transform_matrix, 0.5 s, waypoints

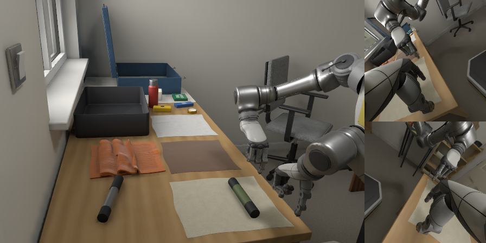R 510 -99 65, 0 0 -100, 5 100 0, 40, tips 12 11 134, 17 88 135, 6 47 80, -11 43 72. L 514 113 66, -1 0 -100, -4 100 1, 42, tips 12 -11 134, 16 -90 135, 7 -47 80, -11 -44 72. Base. Camera 990 695 551, -24 -90 -36, -97 24 5
right matrix: -0.999 0.050 -0.004 0.510 0.050 0.999 -0.005 -0.099 0.004 -0.005 -1.000 0.065; gripper: 0.040; thumb: 0.012 0.011 0.134; index: 0.017 0.088 0.135; middle: 0.006 0.047 0.080; ring: -0.011 0.043 0.072
left matrix: -0.999 -0.039 -0.009 0.514 -0.039 0.999 0.005 0.113 0.009 0.005 -1.000 0.066; gripper: 0.042; thumb: 0.012 -0.011 0.134; index: 0.016 -0.090 0.135; middle: 0.007 -0.047 0.080; ring: -0.011 -0.044 0.072
base: 0.000 0.000 0.000

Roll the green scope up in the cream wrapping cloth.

right matrix: -0.998 0.058 -0.004 0.509 0.058 0.998 -0.003 -0.093 0.003 -0.003 -1.000 0.046; gripper: 0.028; thumb: 0.012 0.018 0.134; index: 0.016 0.078 0.135; ring: -0.011 0.043 0.071
left matrix: -0.999 -0.047 -0.002 0.513 -0.047 0.999 0.003 0.107 0.001 0.003 -1.000 0.046; gripper: 0.029; thumb: 0.013 -0.018 0.134; index: 0.016 -0.080 0.135; middle: 0.007 -0.047 0.081
